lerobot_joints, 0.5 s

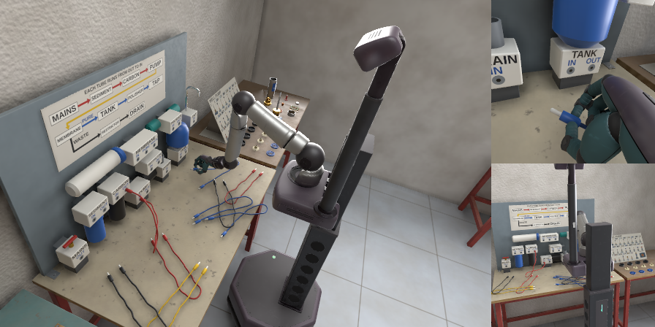R joints 8 70 -5 104 0 -51 41, 607 -89 59, 47 26 -85, 73 -65 21, 0, tips 19 36 106, 18 58 109, 7 45 63, -11 42 56, -22 42 51. Torso joints 778. Base. Camera 40 1081 1161, 20 -76 -62, -92 -36 14
{"j1.pos": 8.1, "j2.pos": 70.4, "j3.pos": -4.7, "j4.pos": 103.7, "j5.pos": 0.3, "j6.pos": -50.6, "j7.pos": 41.4, "grip.pos": 0, "thumb_x.pos": 18.8, "thumb_y.pos": 36.2, "thumb_z.pos": 105.6, "index_x.pos": 18.2, "index_y.pos": 57.5, "index_z.pos": 108.9, "middle_x.pos": 6.6, "middle_y.pos": 44.9, "middle_z.pos": 62.6, "ring_x.pos": -10.5, "ring_y.pos": 42.2, "ring_z.pos": 56.1, "little_x.pos": -22.1, "little_y.pos": 42.3, "little_z.pos": 51.2, "t1.pos": 778.0, "forward.pos": 0.0, "left.pos": 0.0, "turn_left.pos": 0.0}

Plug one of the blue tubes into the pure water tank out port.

{"j1.pos": -0.1, "j2.pos": 76.7, "j3.pos": -7.8, "j4.pos": 85.6, "j5.pos": 58.6, "j6.pos": -45.8, "j7.pos": 20.2, "grip.pos": 0, "thumb_x.pos": 22.6, "thumb_y.pos": 63.1, "thumb_z.pos": 82.1, "index_x.pos": 27.8, "index_y.pos": 22.7, "index_z.pos": 76.2, "middle_x.pos": 6.6, "middle_y.pos": 45.0, "middle_z.pos": 62.6, "ring_x.pos": -10.7, "ring_y.pos": 42.5, "ring_z.pos": 55.9, "little_x.pos": -21.3, "little_y.pos": 41.5, "little_z.pos": 51.7, "t1.pos": 778.0, "forward.pos": 0.0, "left.pos": 0.0, "turn_left.pos": 0.0}
